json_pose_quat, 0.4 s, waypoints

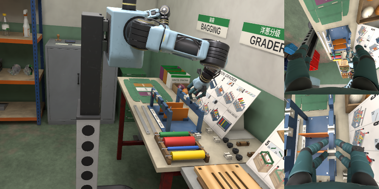R 455 65 158, -9 52 -85, 100 2 -9, 14, tips 19 -15 131, 19 15 131, -19 16 131, -19 -16 131. L 334 370 360, -8 -38 -92, 98 -21 0, 112, tips 19 66 131, 19 -66 131, -19 -66 131, -19 66 131. Base. Camera -126 -1148 620, 22 91 -35, 98 -20 10
{"right": {"position": [0.455, 0.065, 0.158], "rotation": [0.223, -0.682, -0.678, -0.158], "gripper": 0.014, "thumb": [0.019, -0.015, 0.131], "index": [0.019, 0.015, 0.131], "middle": [-0.019, 0.016, 0.131], "ring": [-0.019, -0.016, 0.131]}, "left": {"position": [0.334, 0.370, 0.360], "rotation": [0.127, 0.761, 0.616, -0.155], "gripper": 0.112, "thumb": [0.019, 0.066, 0.131], "index": [0.019, -0.066, 0.131], "middle": [-0.019, -0.066, 0.131], "ring": [-0.019, 0.066, 0.131]}, "base": [0.000, 0.000, 0.000]}

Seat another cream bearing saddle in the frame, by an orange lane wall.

{"right": {"position": [0.455, 0.064, 0.154], "rotation": [0.217, -0.684, -0.681, -0.147], "thumb": [0.019, -0.016, 0.131], "middle": [-0.019, 0.005, 0.127], "ring": [-0.019, -0.006, 0.128]}, "left": {"position": [0.334, 0.369, 0.360]}}
